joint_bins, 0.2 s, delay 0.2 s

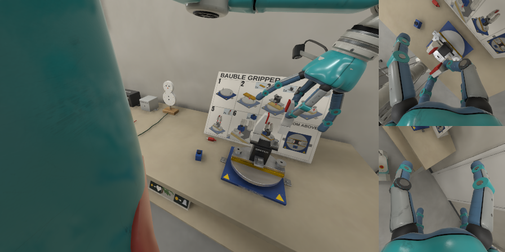R joints 1 63 43 135 -79 90 -101, 330 -370 432, 57 50 -66, 73 -67 13, 126, tips 0 -73 123, 72 0 123, 0 72 123, -72 0 123. L joints 80 37 -76 85 -93 103 94, 467 190 237, -14 29 -95, 86 51 3, 11, tips 0 13 121, 76 0 121, 0 -12 122, -75 0 122. Torso joints 608. Base. Head 60 33. Camera 121 76 372, 42 72 -54, 86 -51 0

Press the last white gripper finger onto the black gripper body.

128 129 128 128 128 128 128 255 128 128 128 128 128 128 128 128 128 128 128 128 129 128 126 127 129 127 128 0 128 128 128 128 128 128 128 128 128 128 128 128 127 128 128 128 128 128
